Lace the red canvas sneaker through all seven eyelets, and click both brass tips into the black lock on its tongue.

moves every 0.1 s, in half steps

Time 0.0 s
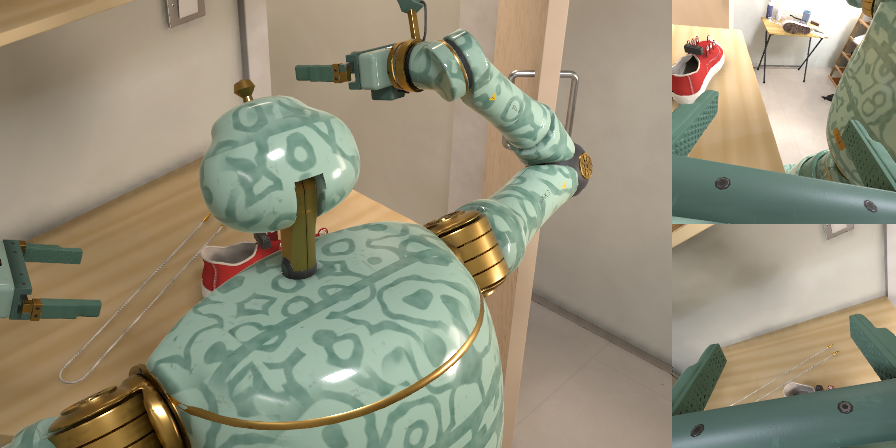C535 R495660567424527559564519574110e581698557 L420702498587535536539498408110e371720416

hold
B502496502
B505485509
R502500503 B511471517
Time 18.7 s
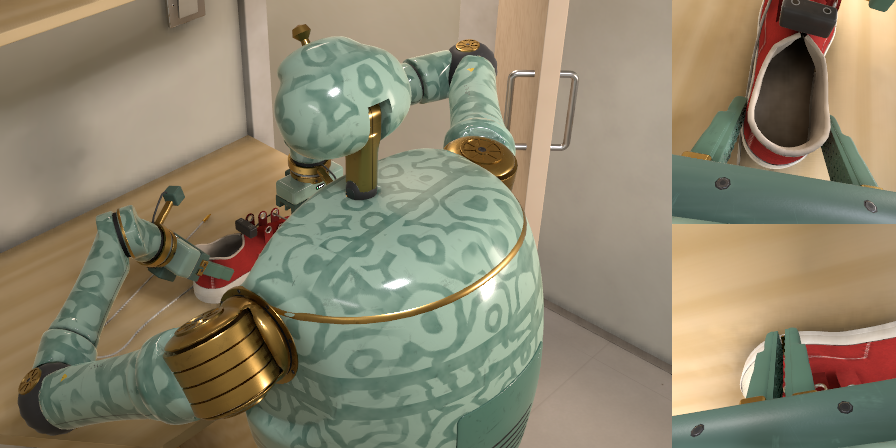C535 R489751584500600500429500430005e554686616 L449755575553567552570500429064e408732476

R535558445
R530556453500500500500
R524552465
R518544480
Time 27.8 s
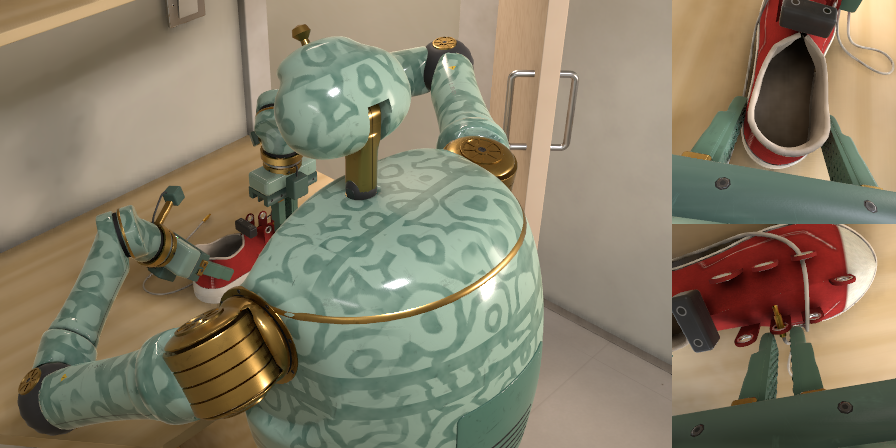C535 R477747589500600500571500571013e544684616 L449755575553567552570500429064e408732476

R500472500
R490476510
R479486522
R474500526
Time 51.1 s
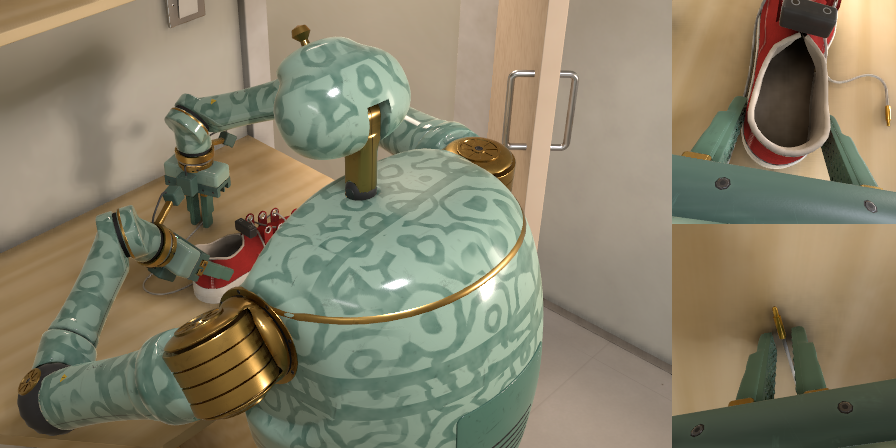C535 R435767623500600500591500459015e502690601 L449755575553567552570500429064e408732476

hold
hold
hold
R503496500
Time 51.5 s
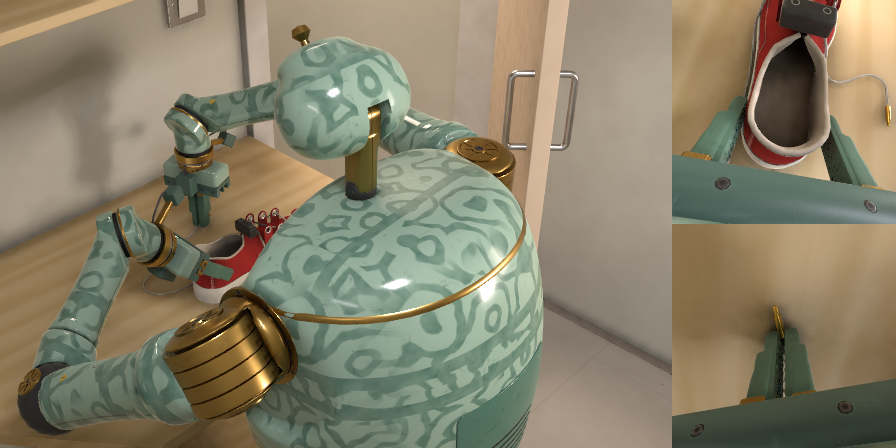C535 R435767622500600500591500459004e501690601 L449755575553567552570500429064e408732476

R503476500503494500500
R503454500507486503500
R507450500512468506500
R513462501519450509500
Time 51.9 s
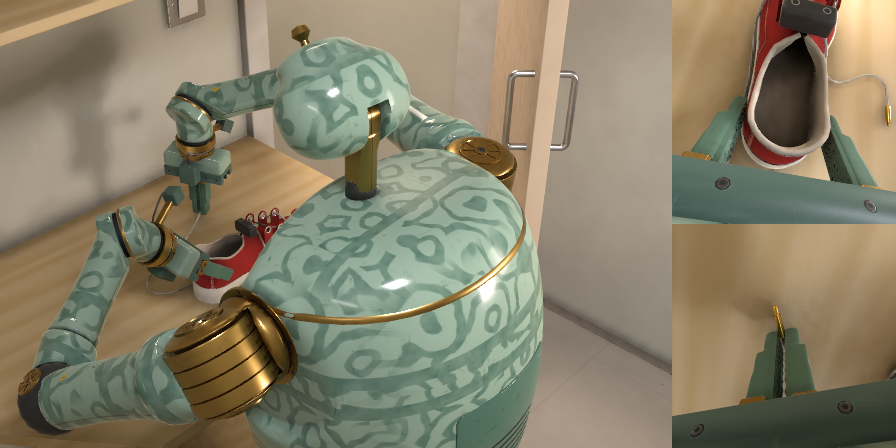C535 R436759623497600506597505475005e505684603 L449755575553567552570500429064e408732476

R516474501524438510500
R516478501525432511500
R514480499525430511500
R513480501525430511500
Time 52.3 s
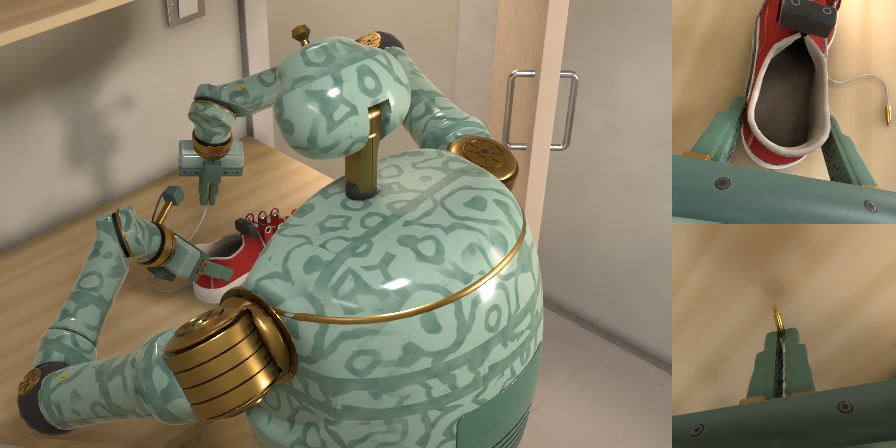C535 R439755623484597518597512519005e516678609 L449755575553567552570500429064e408732476

R514480499527430510500
R514480499528430512500
R513480498527430513500
R515480497525430511500
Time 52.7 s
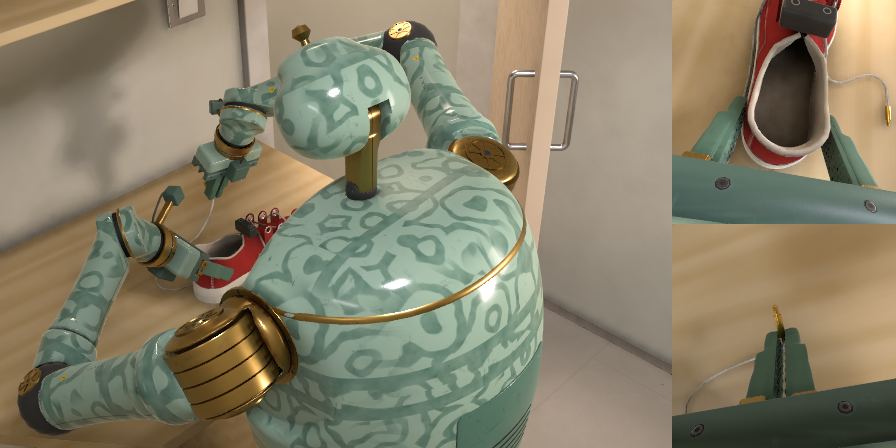C535 R442751623463590523569510571005e528675612 L449755575553567552570500429064e408732476

R514480495525430511500e560492511
R515482494524430510500
R515484494525430507500
R517486493524428505500e553520508
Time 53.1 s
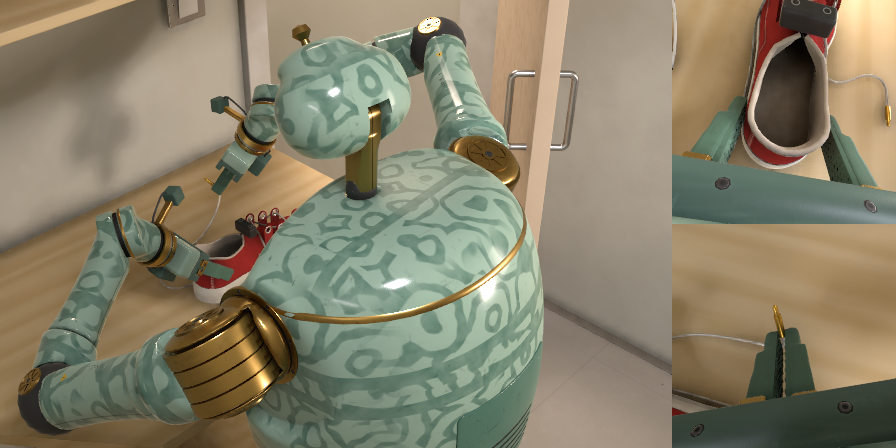C535 R444748622449584517531499595005e540674614 L449755575553567552570500429064e408732476

R519488492524428502500
R519492492523428501500
R519492492523426498500
R521494492522426496500
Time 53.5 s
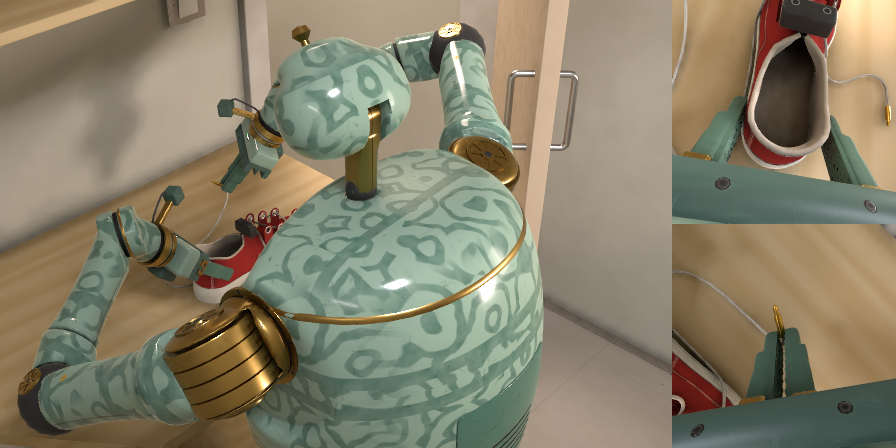C535 R448746620443582502479483596005e548677615 L449755575553567552570500429064e408732476

R523496491523426494500
R525498490523426491500
R525500490525426490500
R524502492523428488500
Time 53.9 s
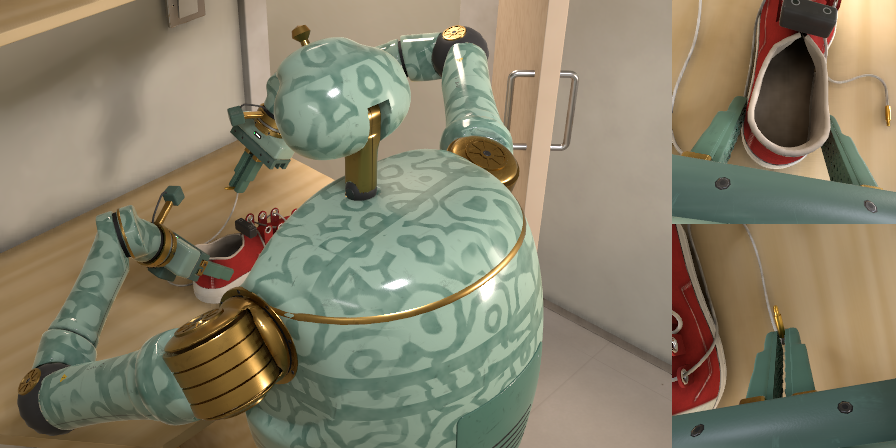C535 R454745618453587486428471564005e550679615 L449755575553567552570500429064e408732476

R525502494523428488500
R527504493525428487500e476482498
R528504494525428484500
R526504496525428484500
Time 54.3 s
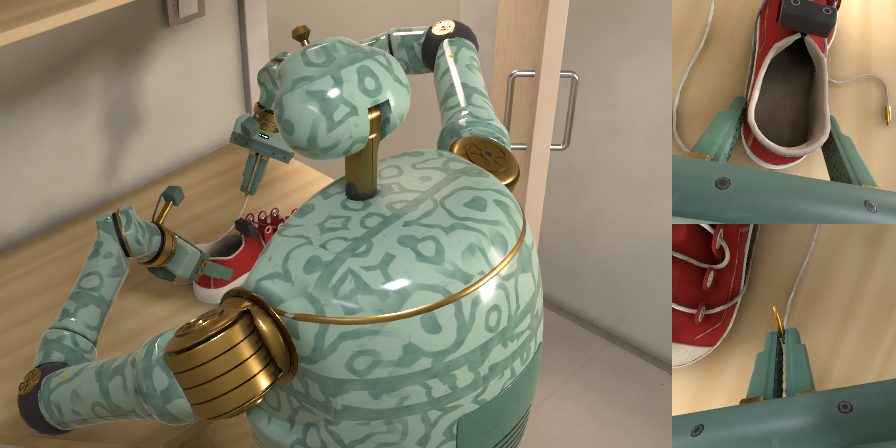C535 R459746617468593481406472521005e545676615 L449755575553567552570500429064e408732476

R526504498525428484500
R526504498525430484500
R526504498525430484500
R528504497525430484500
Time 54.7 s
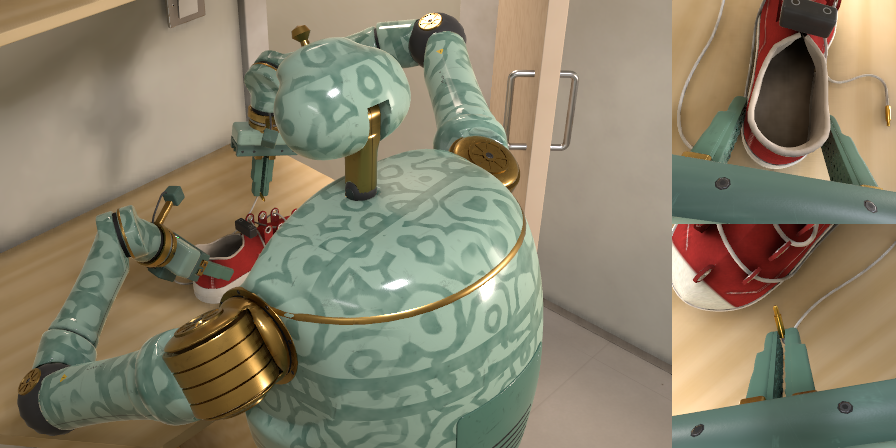C535 R465748617489599488409486461005e540672614 L449755575553567552570500429064e408732476

R529506496524434485500e488490497
R530506493522442486500
R531514485515462489500
R530516476508480494500
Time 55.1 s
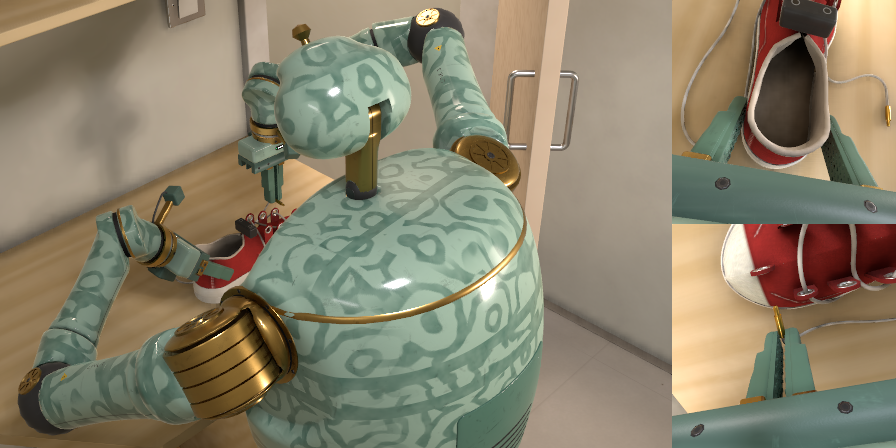C535 R471750615500600500428500431005e539670613 L449755575553567552570500429064e408732476

R522512482
R510504493500498500500
hold
hold
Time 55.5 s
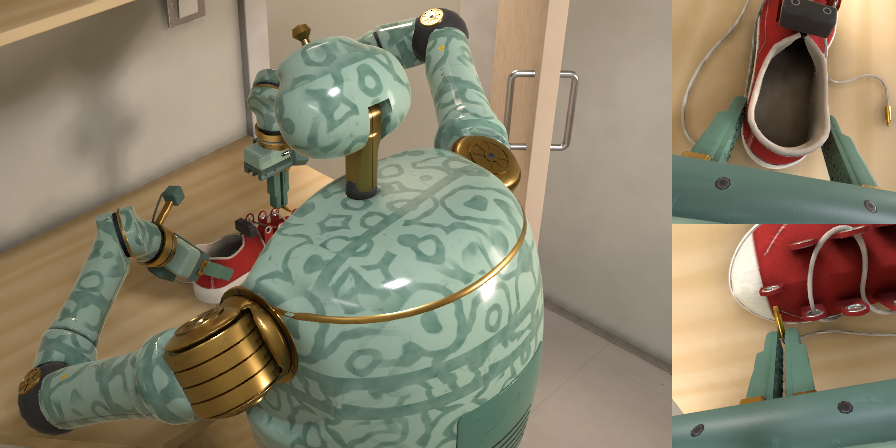C535 R473751614500600500429500430005e541670613 L449755575553567552570500429064e408732476

R506498491
R513496483500498500500
R516496481
R517498483
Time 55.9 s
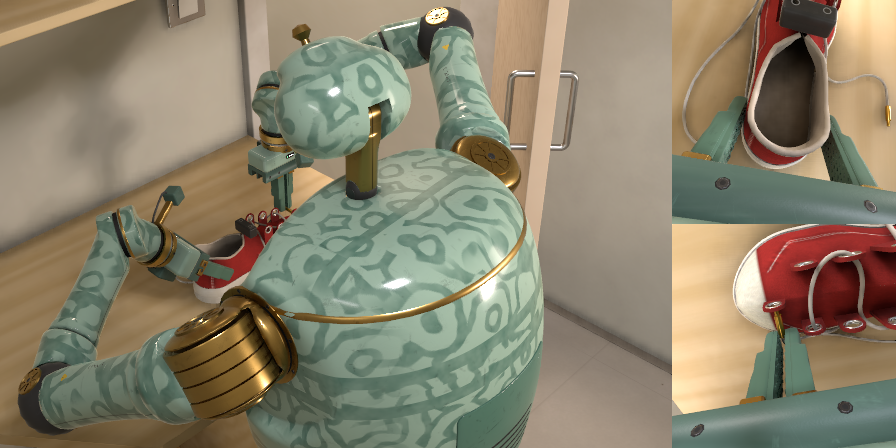C535 R475750611500600500430500429005e543670613 L449755575553567552570500429064e408732476

R515502487
R512504489
R509500489
R511500487
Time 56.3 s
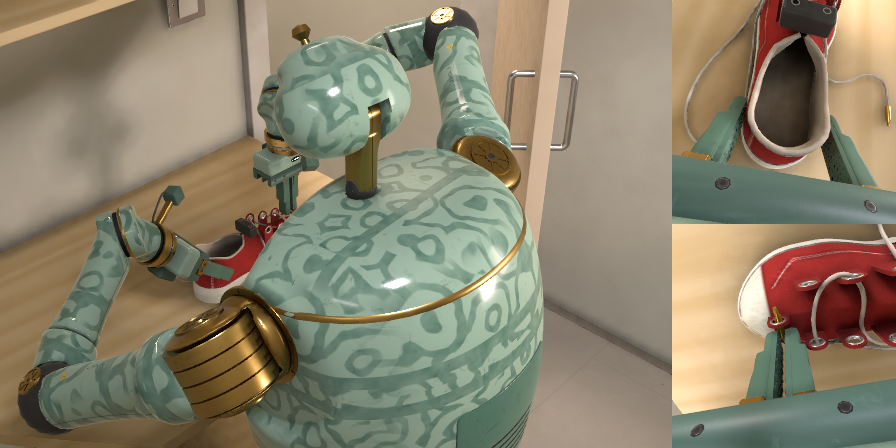C535 R477751609500600500430500429005e545670613 L449755575553567552570500429064e408732476

R509500491
hold
hold
hold
R502500499500500500510
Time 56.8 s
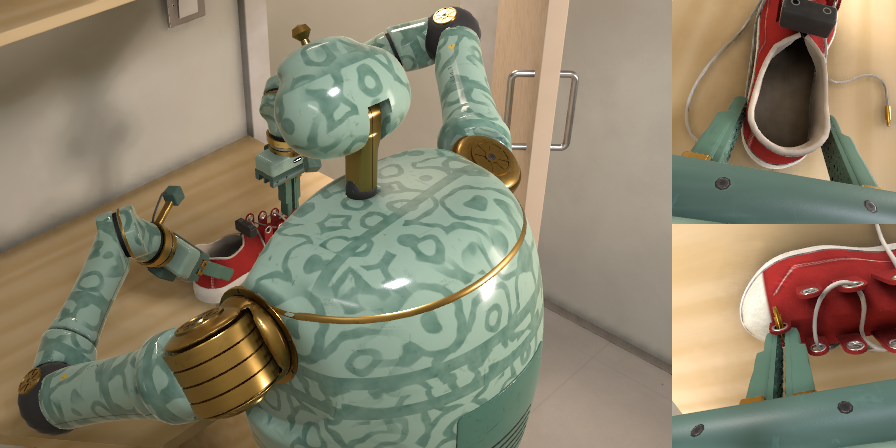C535 R478751608500600500430500429005e546670613 L449755575553567552570500429064e408732476

R502500499500500500508
hold
R500498500
R500492500
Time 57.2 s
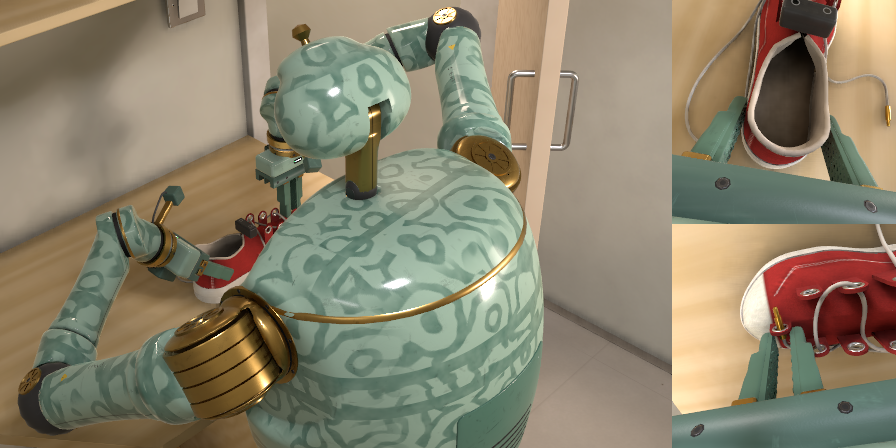C535 R478751608500600500430500429013e546670613 L449755575553567552570500429064e408732476

R500480500
R502474496
R510478490
R517486483
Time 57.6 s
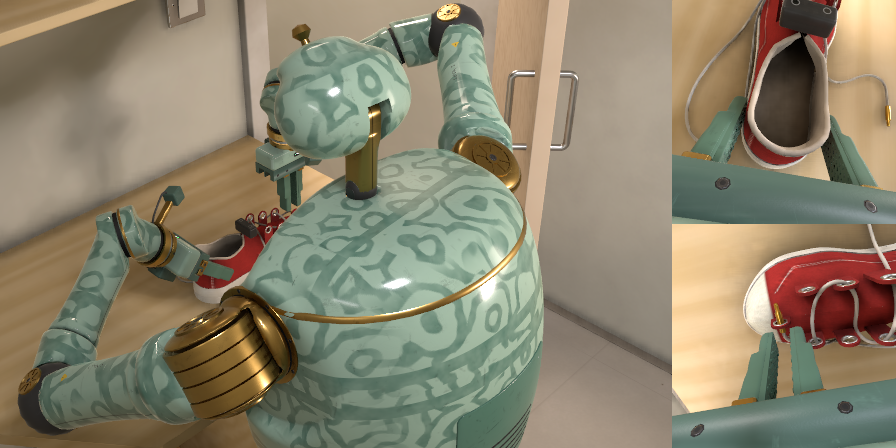C535 R479747607500600500430500429013e547668613 L449755575553567552570500429064e408732476

R524494475
R524504475
R517514483
R507520493
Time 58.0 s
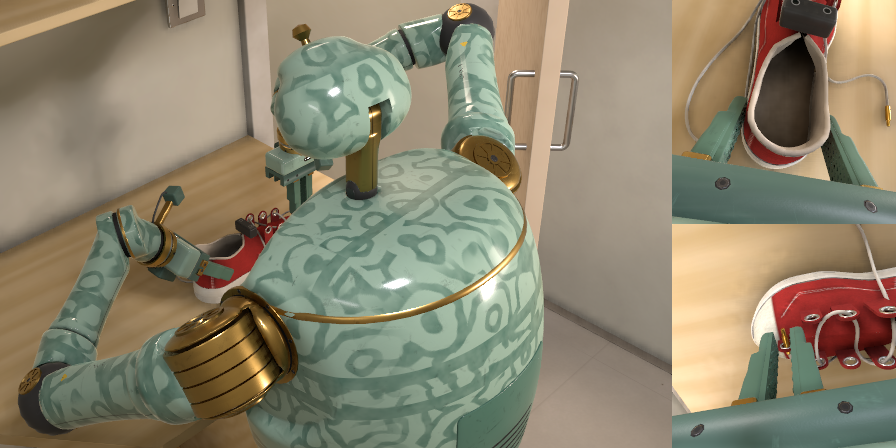C535 R483748603500600500430500429013e551668613 L449755575553567552570500429064e408732476

R500522500
R498518504
hold
hold
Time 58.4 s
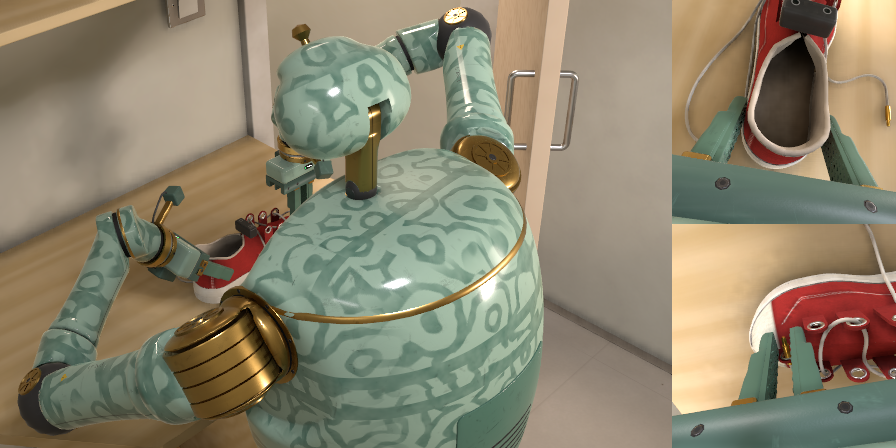C535 R483751603500600500430500429013e550670613 L449755575553567552570500429064e408732476

hold
hold
R499498498500500500487
hold
hold
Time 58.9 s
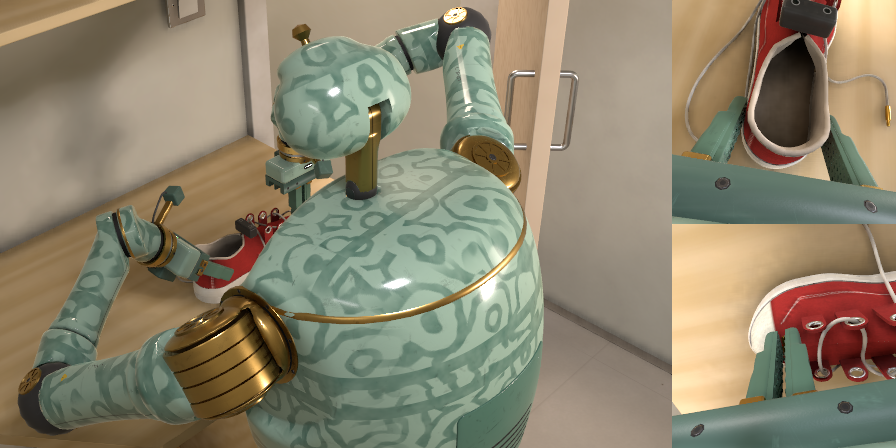C535 R483751603500600500430500429005e550670613 L449755575553567552570500429064e408732476

hold
R502500499
R506500495e510512503
R512498489e514512502
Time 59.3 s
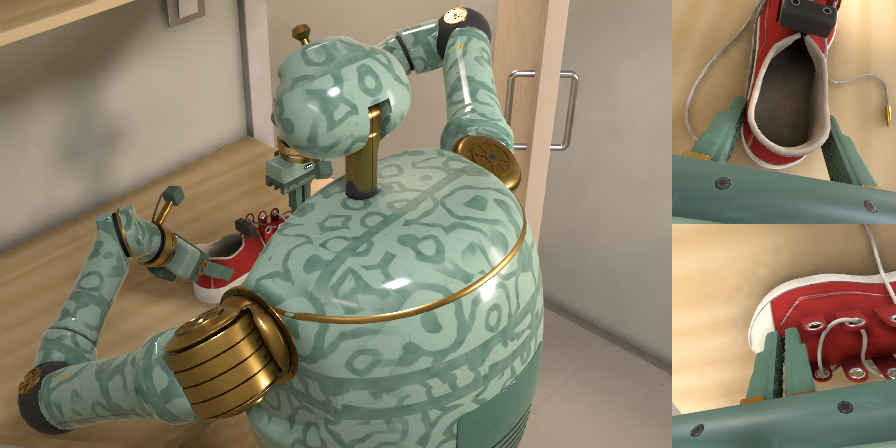C535 R483751603500600500430500429005e550671614 L449755575553567552570500429064e408732476

R515498487e517514503
R515496484e518508502
R531494468e529504499
R548496450
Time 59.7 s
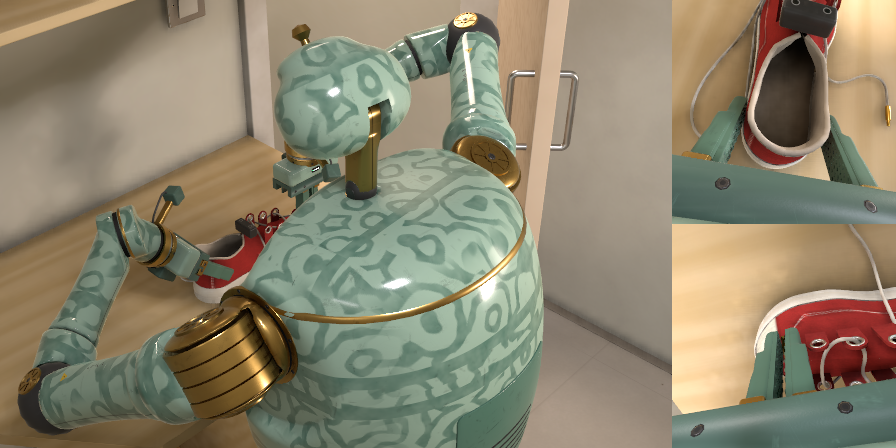C535 R487750599500600500430500429005e555673614 L449755575553567552570500429064e408732476

R558512441
R560534439e536534501
R555550443e528542504
R548554450e522546504 Le502500499
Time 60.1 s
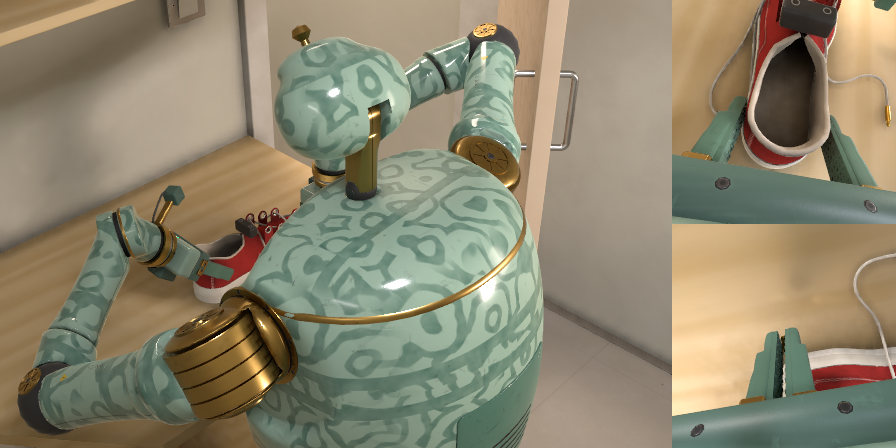C535 R499756587500600500429500429005e562678614 L449755575553567552570500429064e408732476

R536554464e517546503
R524548478e507534503
R512530489e498516501
R504508495502500499510e500504503
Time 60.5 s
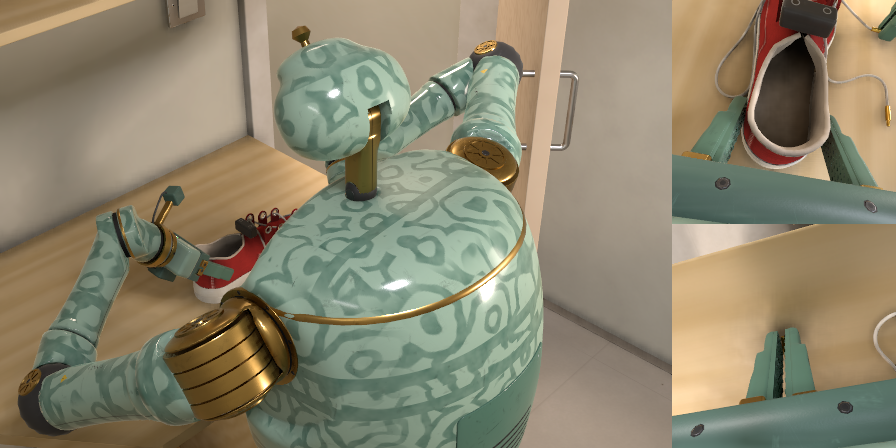C535 R504766582500600500430500429005e564685614 L449755575553567552570500429064e408732476

R502500499500500500508
R502500499500500500500
hold
R497498502
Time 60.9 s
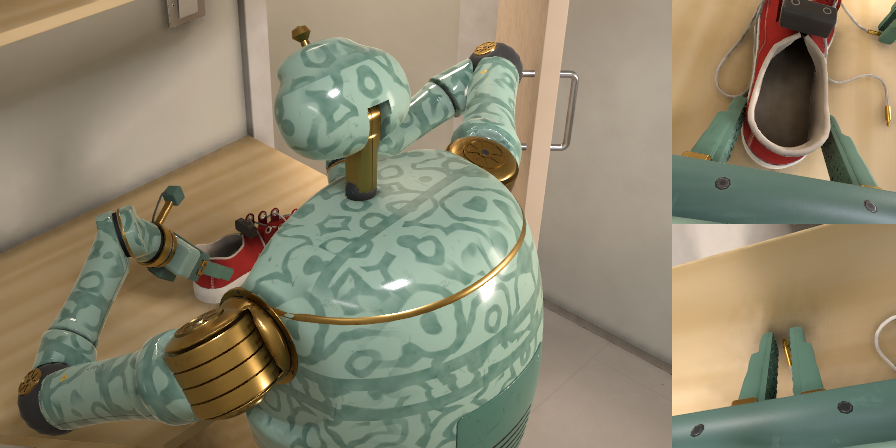C535 R504766581500600500430500429013e564686614 L449755575553567552570500429064e408732476

R485498516
R471498528
R475500523
R485502513
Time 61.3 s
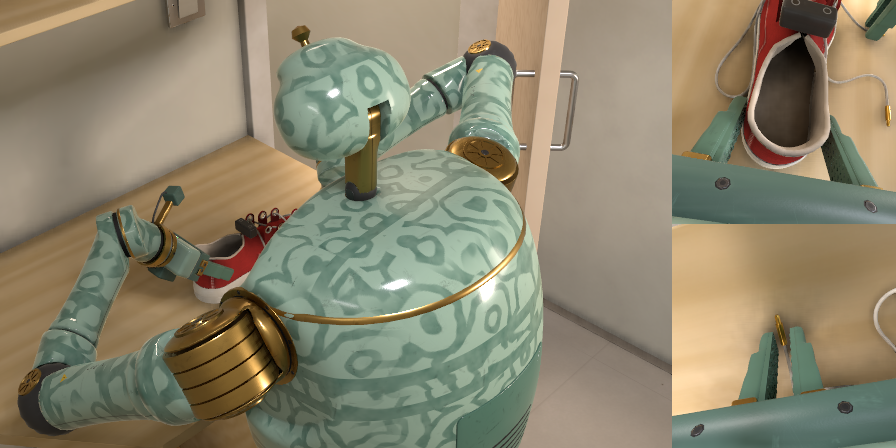C535 R500766586500600500429500429013e561685615 L449755575553567552570500429064e408732476

R496504505
R501506502
hold
hold
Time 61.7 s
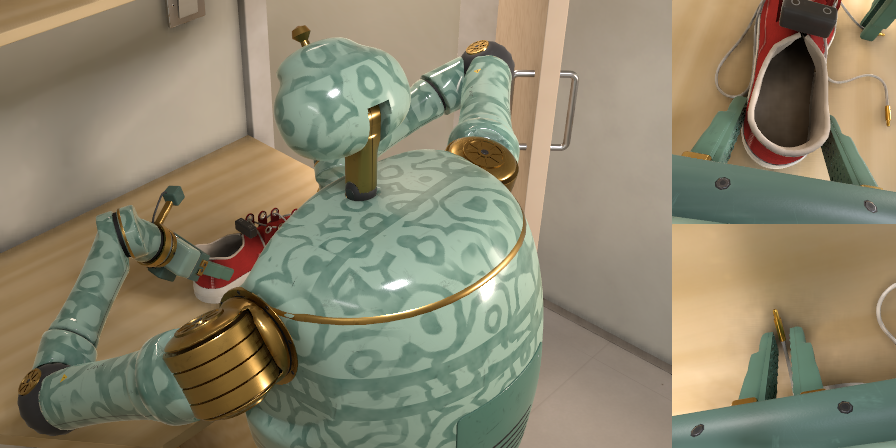C535 R499767586500600500430500429013e561685615 L449755575553567552570500429064e408732476

hold
hold
hold
R498500501
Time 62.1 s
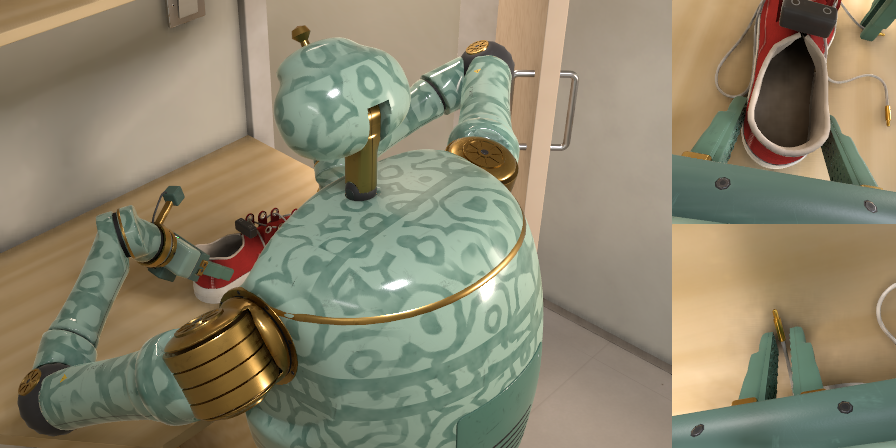C535 R499767586500600500430500429013e561685615 L449755575553567552570500429064e408732476

R497500502
hold
R498498501500500500487
hold
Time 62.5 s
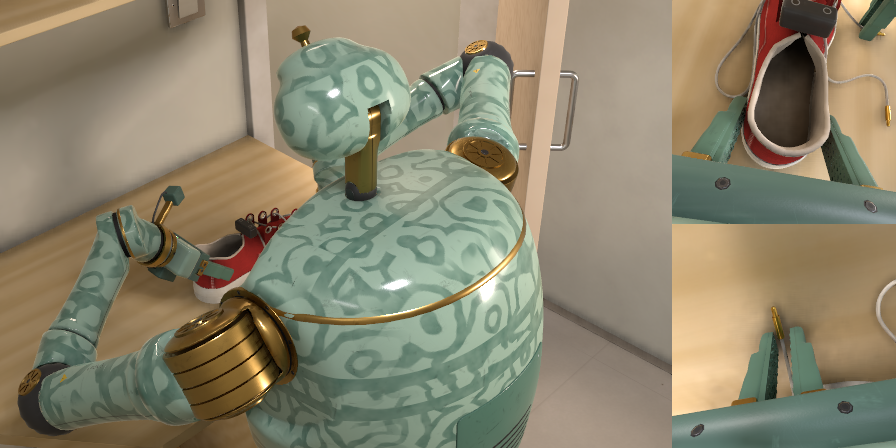C535 R499767587500600500430500429005e560685615 L449755575553567552570500429064e408732476

hold
hold
R503494498500502500500
R508470494496508501500
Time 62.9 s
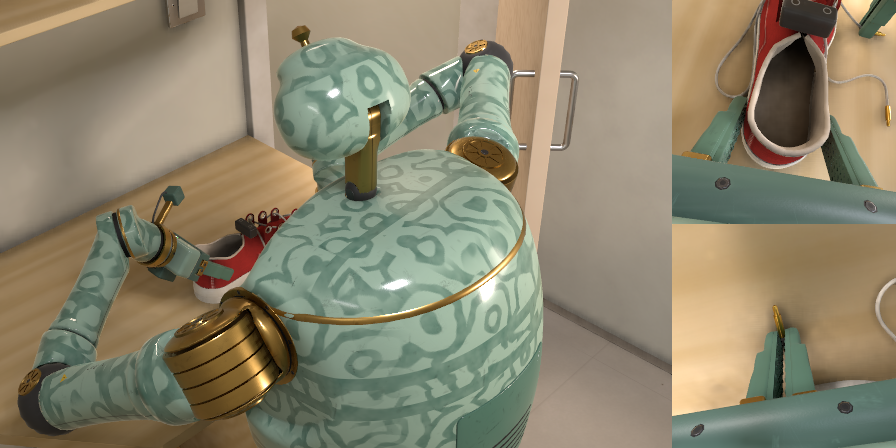C535 R499766587500600500429500429005e560685615 L449755575553567552570500429064e408732476

R516440491491514501500
R523412488484526502500
R528396487477536499500
R529390489474542499500
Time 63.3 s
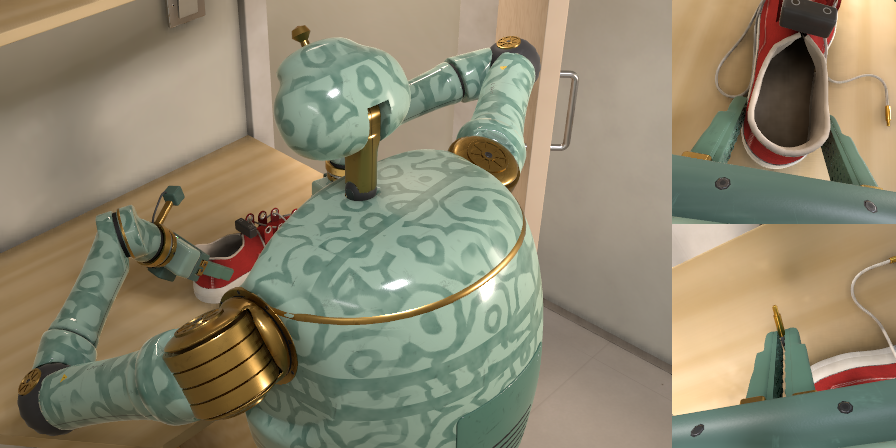C535 R503750585498599490418493443005e572682612 L449755575553567552570500429064e408732476

R529390489473544500500
R529388489473544500500
R529386489472544498500
R527388490472542498500
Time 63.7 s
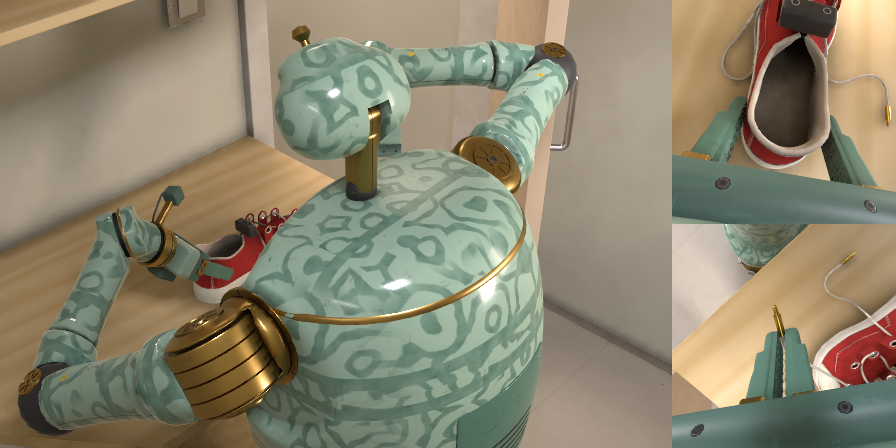C535 R509727583492596474405485474005e585683606 L449755575553567552570500429064e408732476

R527388490472542498500
R527386490473542500500
R527386490473542500500
R527386493472544498500
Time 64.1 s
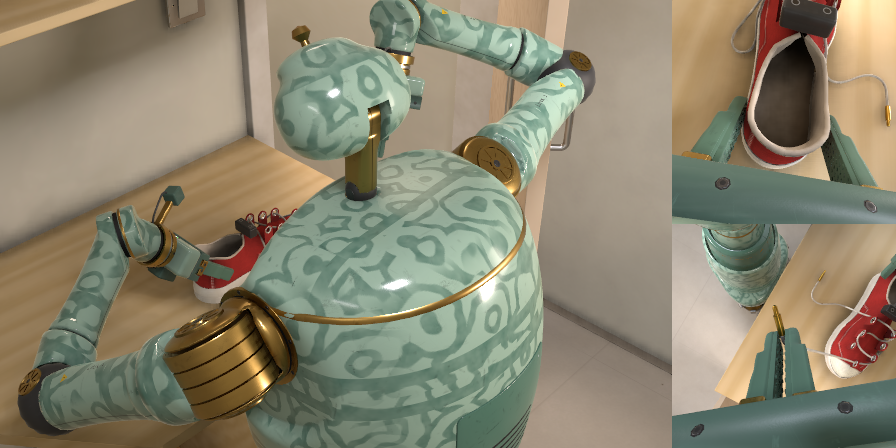C535 R514704581481590460402483507005e591684602 L449755575553567552570500429064e408732476

R527386493472544498500
R524386492473542500500
R524386492473542500500
R525384494473544500500
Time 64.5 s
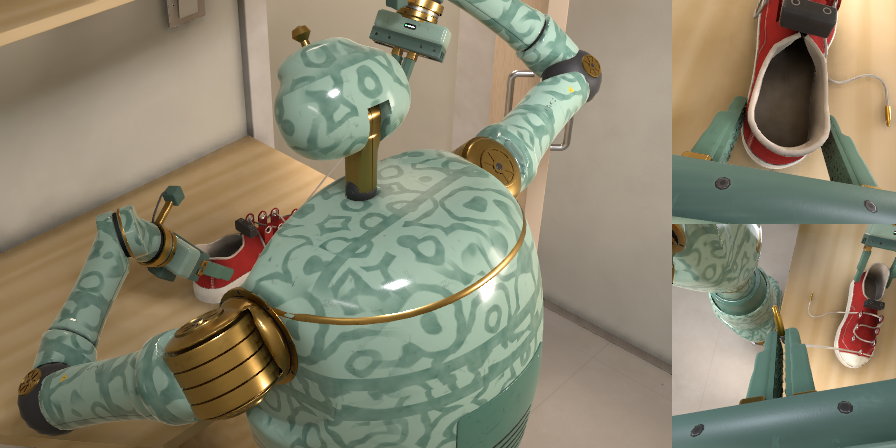C535 R519683580469583453408487536005e593682601 L449755575553567552570500429064e408732476

R528386494473544500500
R526386496473542500500
R522400496474542499500
R497472500483546490500
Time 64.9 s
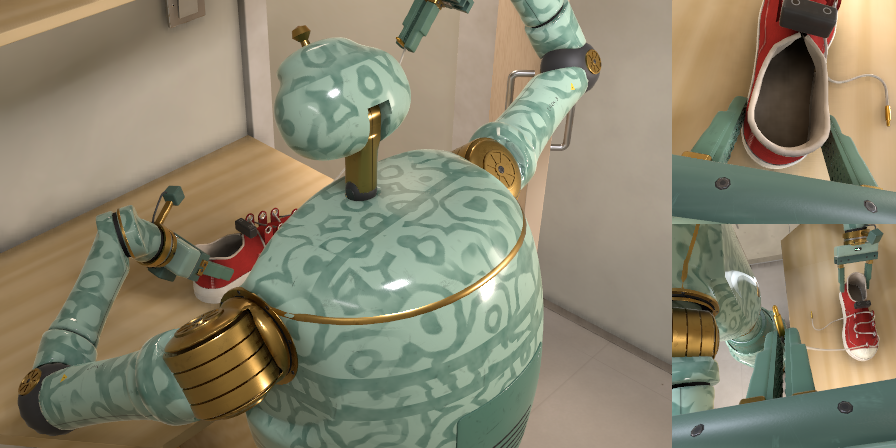C535 R525658580452573451427498568005e591678601 L449755575553567552570500429064e408732476

R472552503492548479500
R459594508496548474500
R459602508498546474500
R459602508500546473500
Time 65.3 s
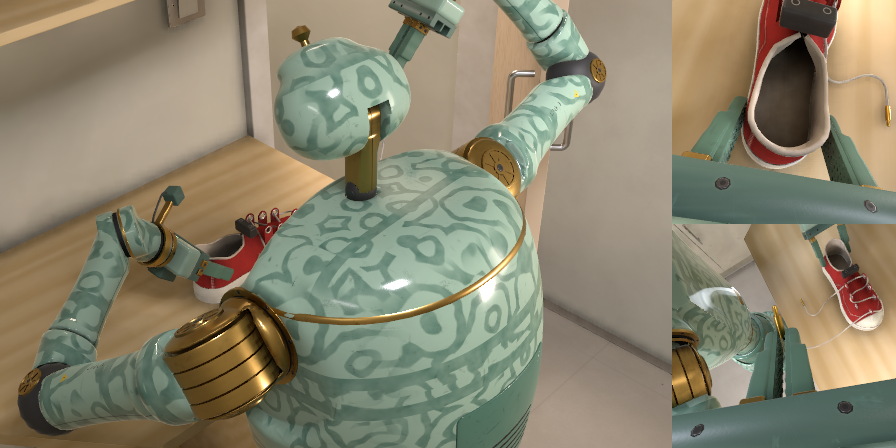C535 R519670581450578463451509586005e594683600 L449755575553567552570500429064e408732476

R461602508502548472500
R461602508502548472500
R461602508500548473500
R460604507500548473500
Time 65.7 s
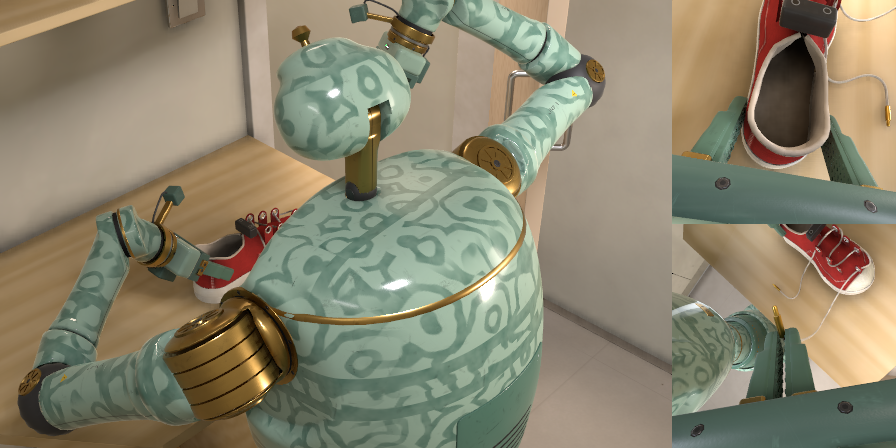C535 R510694582458589481489516598005e594684601 L449755575553567552570500429064e408732476

R462602505500548473500
R465602506500548473500e461480521
R465602506500548473500e450476526
R465602506500546473500e436476531
